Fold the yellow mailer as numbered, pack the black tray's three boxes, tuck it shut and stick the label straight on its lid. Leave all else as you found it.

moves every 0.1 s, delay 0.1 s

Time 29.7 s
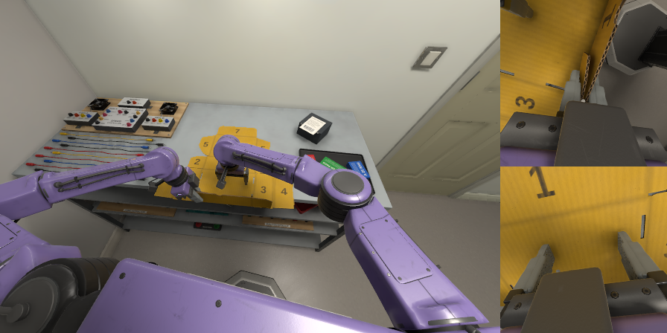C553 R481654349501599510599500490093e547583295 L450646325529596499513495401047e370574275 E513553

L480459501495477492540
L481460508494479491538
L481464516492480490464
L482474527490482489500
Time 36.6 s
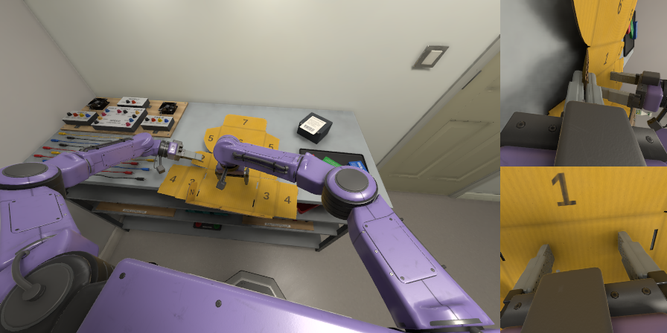C553 R481652348501599512599500490093e548581295 L444646373589545509545419463006e383579296 E513553

L485501500501494500500
R500502500 L488501500501495500500
R500509500 L493501501
R500516500e497511498
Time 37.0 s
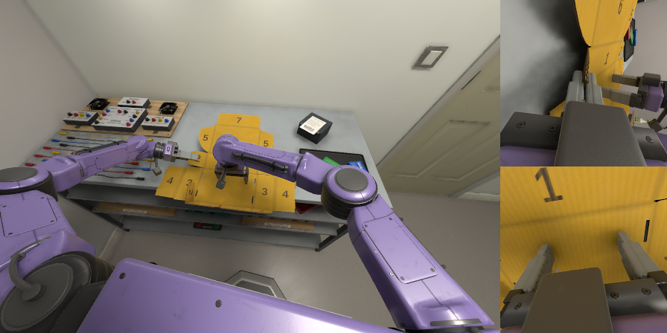C553 R481653348501599512599500490093e548581295 L440646373588545514547419465006e381579293 E513553

R500514500
hold
R501512500
hold
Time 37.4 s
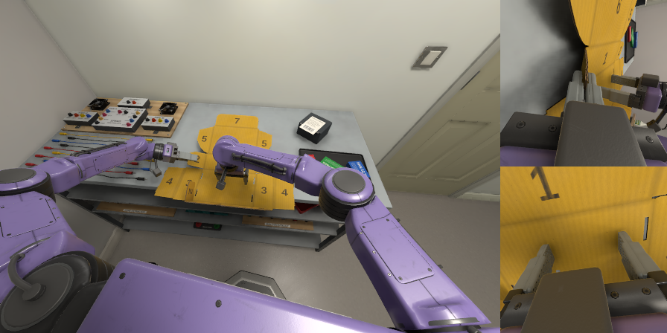C553 R481654349501599512600500490093e547582295 L440647373588545515548419466006e380579294 E513553

hold
L499497498504503507500
L499495494508506514500
L500493490510508519500
L501493489511509521500
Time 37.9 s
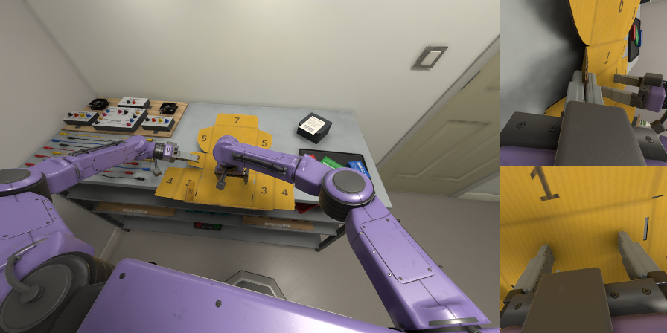C553 R481654349501599512600500490093e547582295 L440646371584552515554425461007e378576291 E513553

L502494488510509522500
L502495488509508522500
L503496488507505523500
L504497488505502524500
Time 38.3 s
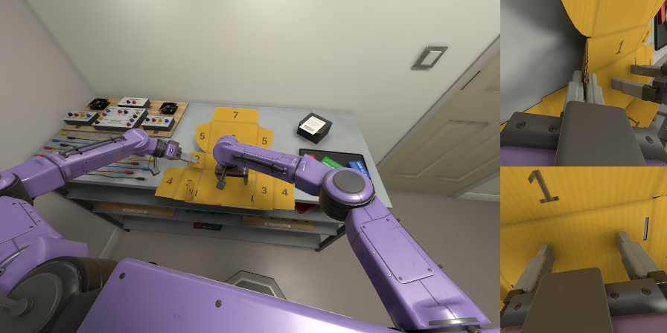C553 R481654349501599512600500490093e547582295 L441644367568572517569447450007e375573286 E513553

L505499487504499525500
L506500487504497524505
L506502487503494524500
L506504487502491522500
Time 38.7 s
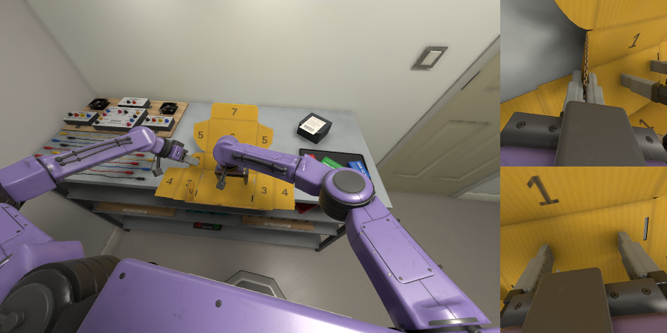C553 R481654349501599512600500490093e547582295 L442643363548585523581467451008e374571283 E513553

L506506487501487520500
L506507487501485519500
L507509489501483516500e508495515
L507512489500481513505
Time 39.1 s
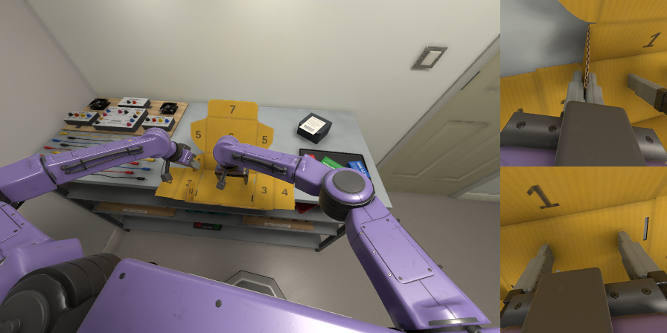C553 R481654349501599513600500490093e547582296 L444644359524592531593488464007e375569286 E513553

L507519487500480509500
L506525486501482507500
L503529486501487504500
L501531489
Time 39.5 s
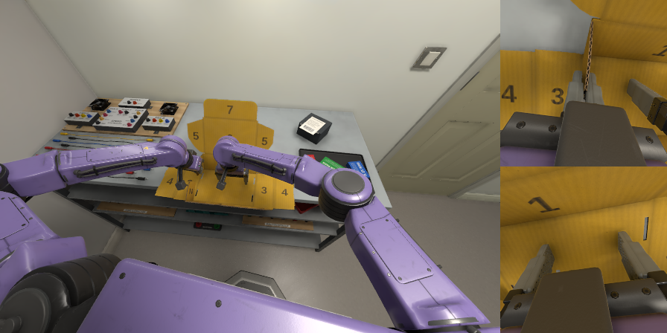C553 R481654350501599514600500490093e547583296 L446647354505592538599500487007e378568291 E513553

R501512500 L499531495
L499529500
L499523505
hold
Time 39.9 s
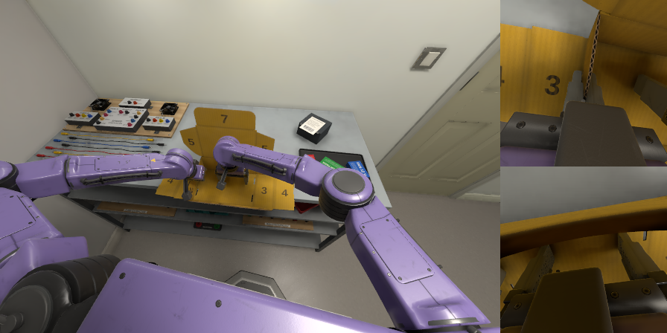C553 R481654350501599514599500489093e547583297 L446653352504592539599500489007e378569292 E513553

hold
hold
L499513507
hold
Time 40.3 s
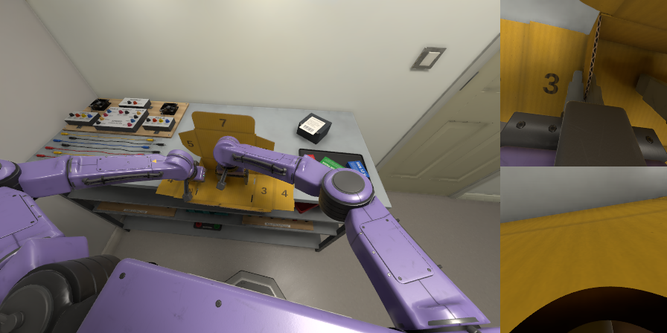C553 R481654350501599514599500489093e547583297 L446653351504592538599500489006e378569293 E513553

R504503501498499501500 L499513505
R511487500498499503500 L498513502
R523478499498500508460e546490505 L498513501
R535477498499500516460 L498513500
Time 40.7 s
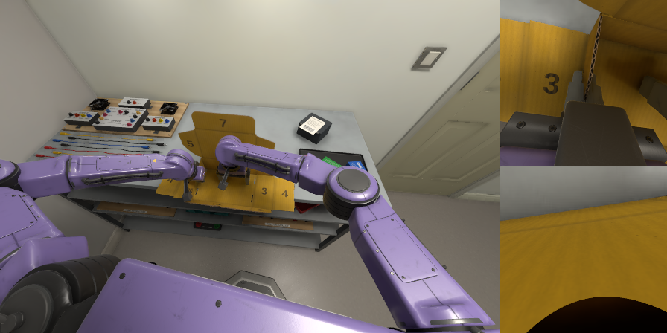C553 R484651348498599512599503490085e554580297 L446653350504593538599500489006e378569291 E513553

R543486496499500521460 L498513500
R548493495498500524460e587513484
R550496495498500525460e584520474
R551497495498500526483e578525466
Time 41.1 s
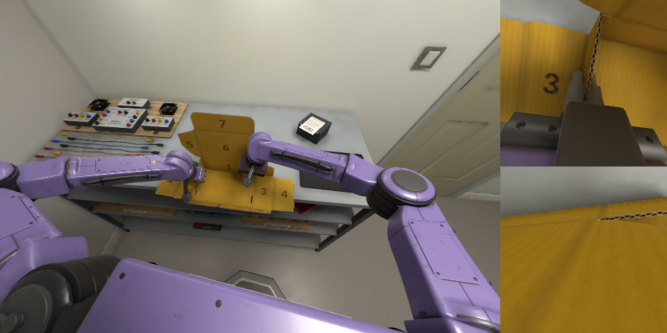C553 R499647346473596511595528490002e581583293 L446653350504593538599500489006e377569290 E513553

R551497495498499526500e569525461
R550497497498500525500e559524458
R548498505499500525500e546523460
R545500517500500524500e529525468
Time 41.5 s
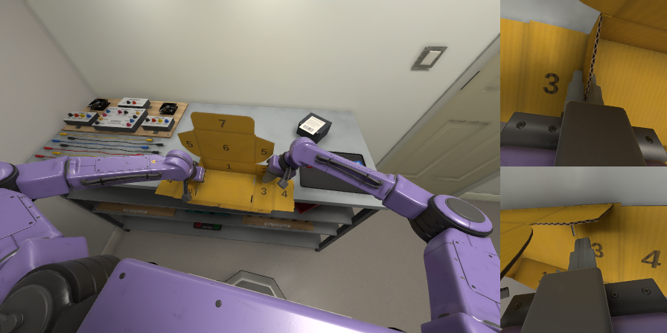C553 R516645345446584510583555490000e602591279 L446653350504593538599500489006e377569290 E513553

R538502531501500523500e510525481
R528503542501500521500e492524496
R507504542501500517500
R481506532501500511500
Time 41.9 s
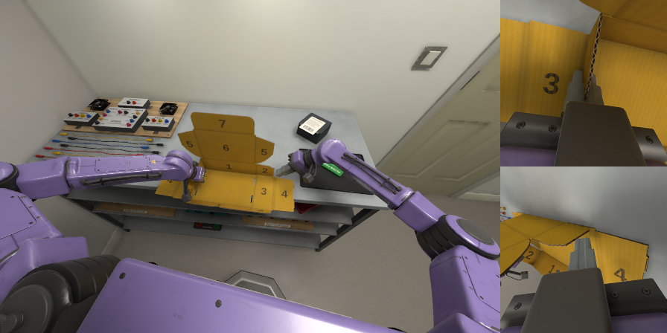C553 R526646357426566510565575491000e603599276 L446653350504593538599500489006e377569290 E513553

R467505513503503503500
R470504491507507496500e508500494
R478502477510512491500e525492484
R480501472512514488500e526486485
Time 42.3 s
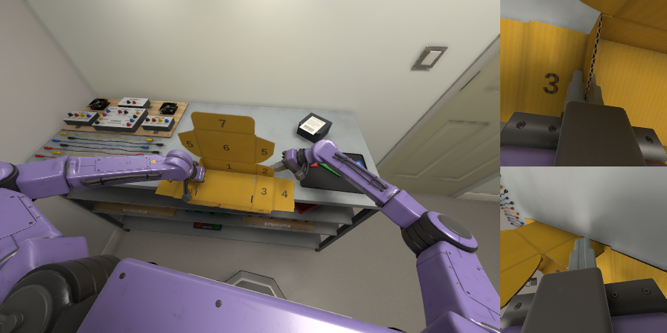C553 R517646355430568522568573491000e602599276 L446653351504593538599500489006e377569291 E513553

R473501474512513486500e514482496
R469500480511512485500e501483507
R466499485510510484500e488489515
R464500488509509484500
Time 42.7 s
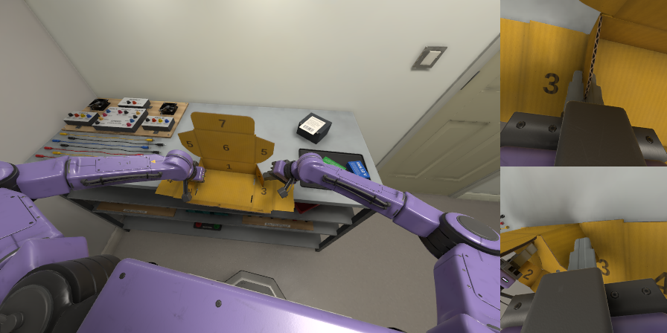C553 R508646347447575540579561489000e604594277 L446653350504593538599500488006e377569291 E513553

R463499495508507485500
R462500505506506485500
R465500518505504486500
R470501530504503488500
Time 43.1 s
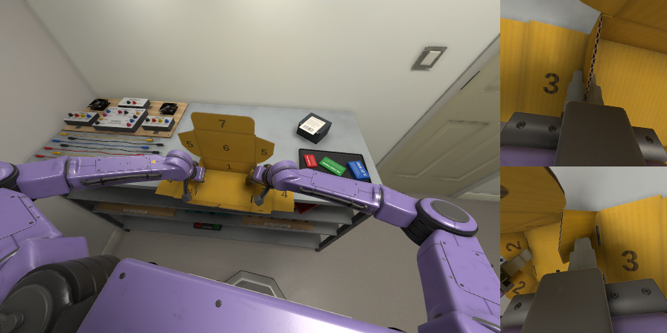C553 R496646349463579548587548488000e593593286 L446653350504593538599500489006e377569291 E513553

R478501531503502491500e461497519
R487501522
hold
R499501505500500499500
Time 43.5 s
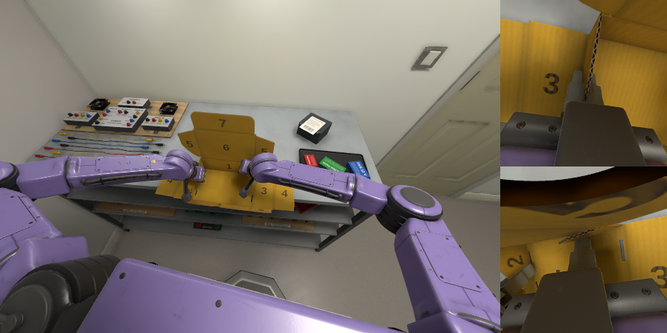C553 R491646355468580550590543488000e583592290 L446653350504593538599500489006e378569291 E513553

L498513500500500500500
hold
R504496493499500501500
R513486476497498504500
R521476460494496503500e538487486
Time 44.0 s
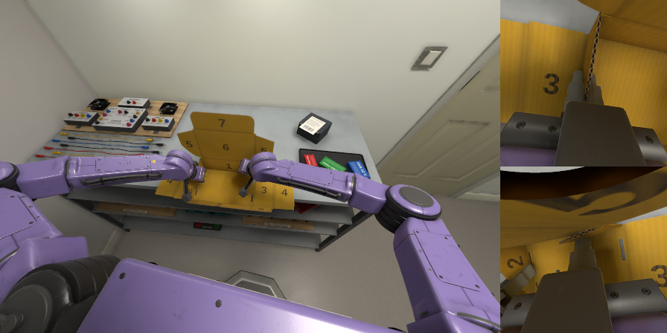C553 R492645354468581550589543488000e586590289 L446653350504593538599500489006e378569290 E513553

R525469451491494497500e535477488
R523468447489492491540e526470492
R520473445487490487540e519467495
R518483441485489487540e515472495
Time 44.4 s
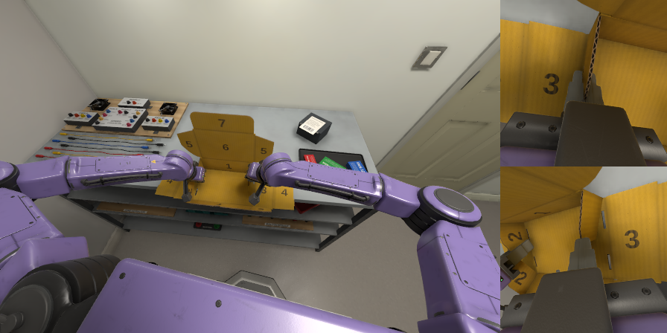C553 R501634335469587538592537491039e596582286 L446653350504593538599501489006e378569291 E513553

R516493437484489489540e513479494
R514502435484489491540e513486493
R512509435486489493516e513493492
R506518441489489494500e505501496
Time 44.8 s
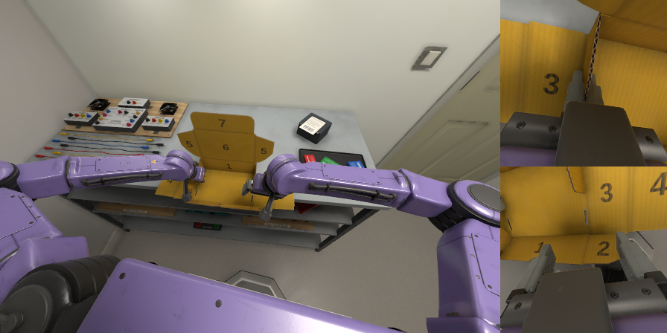C553 R506633313475595520597526498094e601576284 L446653350504593538599500489006e378569291 E513553

R496530452494488495500e497512501
R484535469498487496500e485519508
R471533487501485497500e475521514
R471525504504484497500
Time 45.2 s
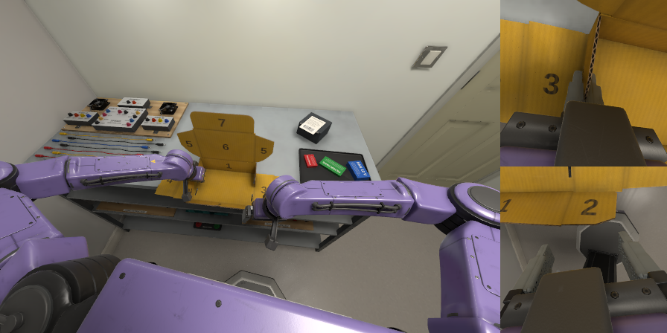C553 R504641301477597513597521509094e597581285 L446653350504593538599501489006e377569291 E513553

R480519515507482497500
R492512522509480496500
R502508525510479496500
R507505527509478496500e504505497
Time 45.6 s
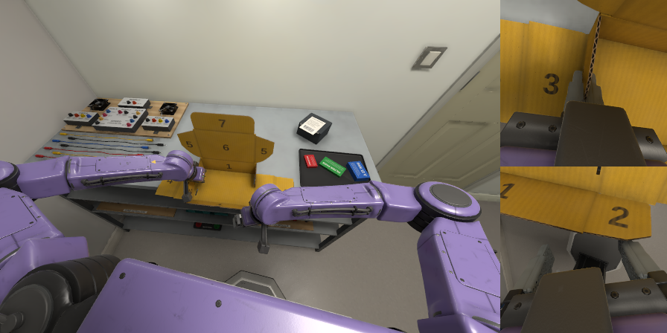C553 R498647305478596516594516531094e592584288 L446654350504593538599500489006e378569291 E513553

R508502528507477496500e506505496
R505500529504476496500e503504498
R499499527502476496500
R492499524501475497500
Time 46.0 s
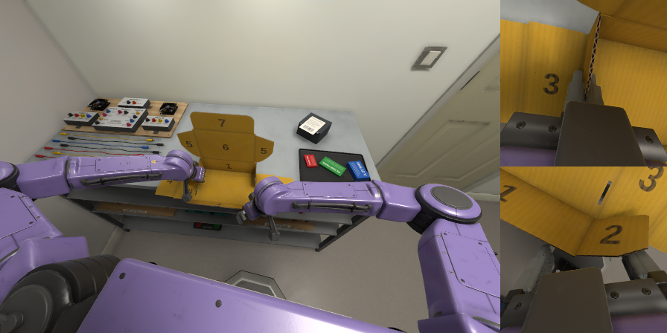C553 R500648314478596518583508556094e593585287 L446653350504592538599500489006e378569291 E513553

R486500520501475497500
R481500514501475497500e481505508
R476502507500475498500
R477504503500478499460
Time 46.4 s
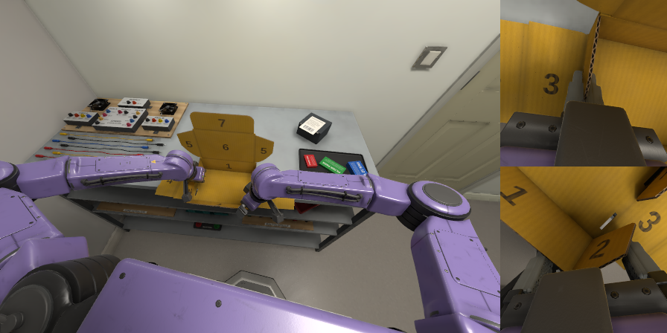C553 R496647319477597512563505577094e587586290 L446653350503593538599501489006e378569291 E513553

R484504502500481500460
R492503504501485501460
R497503507501487501490
R499504508501488501465e501508498
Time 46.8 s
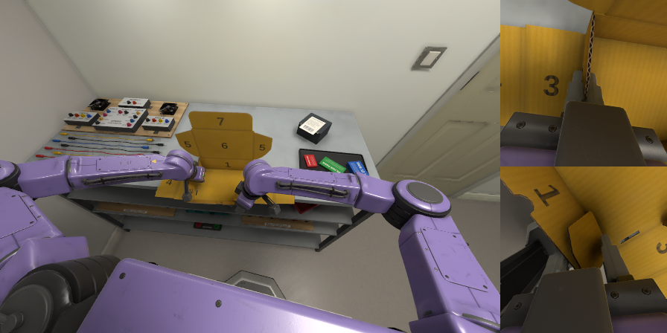C553 R491648319475597507544504590046e584588291 L446653351503592538599501490006e378569291 E513553

R499504507500488502500
R504495505502488503540
R513478502504488506540
R521462500506489508540e536491485
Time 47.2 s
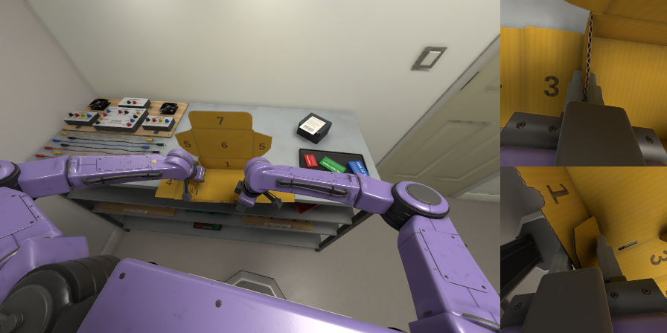C553 R492647321473596508529501596050e587588290 L446653351503593537599501489007e378569291 E513553

R527452498508490508528e541488481 L500513500
R531461498507492507460e541494477
R539481499506495506460
R547501499504498505460
